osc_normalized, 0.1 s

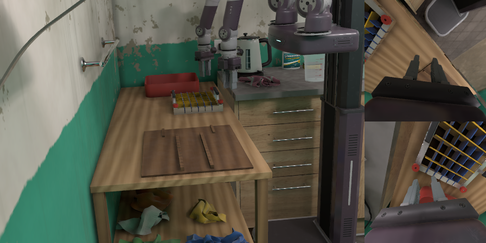R 390 -467 127, 0 0 -100, 80 60 0, 32. L 331 -41 153, -1 2 -100, -59 81 2, 32. Base. Camera 630 1738 571, -5 -95 -30, -100 7 -6

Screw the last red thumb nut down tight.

[-0.030, 0.004, -0.004, -0.001, -0.005, 0.110, 0.32, 0.013, -0.146, -0.030, -0.010, 0.003, 0.021, 0.32, 0.000, 0.000, 0.000]
